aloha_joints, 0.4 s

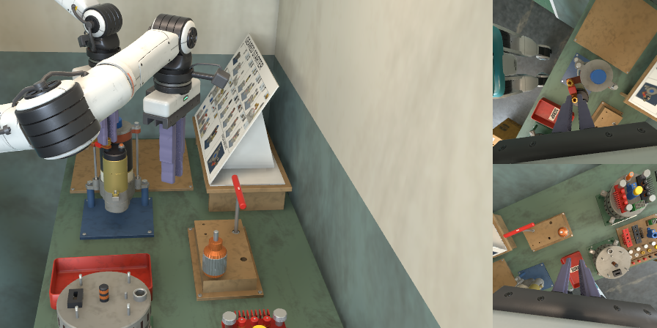R joints 141 62 -125 104 -66 96 91, 411 -346 289, 0 0 -100, -82 -57 0, 19. L joints 139 -9 -129 85 -29 64 164, 404 -61 239, 0 0 -100, 97 23 0, 13. Torso joints 358. Base. Camera -68 -1226 846, 52 71 -47, 82 -56 7
[2.419, -0.165, -2.246, 1.478, -0.510, 1.119, 2.862, 0.10, 2.459, 1.083, -2.189, 1.821, -1.158, 1.668, 1.595, 0.15, 0.358, 0.000, 0.000, 0.000]

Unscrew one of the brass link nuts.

[2.418, -0.164, -2.246, 1.482, -0.512, 1.118, 2.857, 0.22, 2.459, 1.083, -2.189, 1.821, -1.158, 1.668, 1.595, 0.15, 0.358, 0.000, 0.000, 0.000]
